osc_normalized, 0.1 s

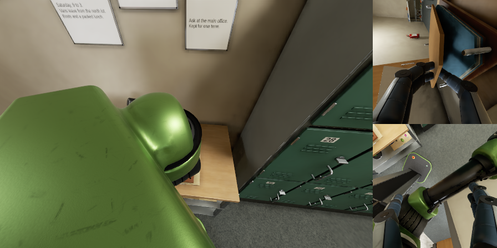R 235 -244 1355, 1 0 -100, 60 -80 1, 126, tips 0 -75 146, 12 74 147, -12 74 147. L -167 849 895, -94 0 -35, 35 -12 -93, 0, tips 0 10 145, 12 -7 146, -12 -7 146. Base. Head 66 46. Camera 65 76 1555, 28 64 -72, 91 -41 0

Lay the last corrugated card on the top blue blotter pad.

[0.000, 0.000, 0.000, 0.000, 0.000, 0.000, -1.00, 0.000, 0.000, 0.000, 0.000, 0.000, 0.000, 0.000, 0.000, 0.000, 0.003, -0.002, -0.028, 0.016, -0.025, 0.003, 1.00, 0.000, 0.000, 0.000, 0.000, 0.000, 0.000, 0.000, 0.000, 0.000, 0.000, 0.000, 0.000, 0.000, 0.000]
